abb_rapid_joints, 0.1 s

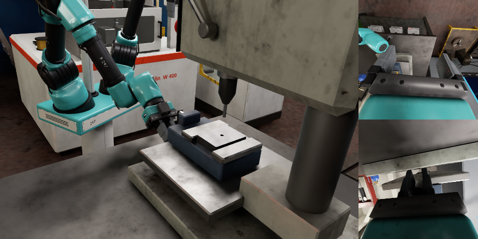R joints 11 31 122 -149 40 145, 676 -336 64, 75 -31 -58, 39 92 1, 19. L joints -44 29 76 -14 89 15, 528 -39 382, 0 0 -100, 50 86 0, 94. Camera 1120 -1047 520, -46 78 -43, 85 52 5
T_ROB_R: MoveAbsJ [11.4,31.1,122.2,-148.8,39.9,145.0], vmax, fine, tool0;
T_ROB_R: g_MoveTo 19.4;
T_ROB_L: MoveAbsJ [-43.7,29.4,75.5,-14.3,89.1,15.5], vmax, fine, tool0;
T_ROB_L: g_MoveTo 94.0;

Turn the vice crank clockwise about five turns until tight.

T_ROB_R: MoveAbsJ [5.7,32.1,120.5,-140.4,40.9,140.5], vmax, fine, tool0;
T_ROB_R: g_MoveTo 1.3;
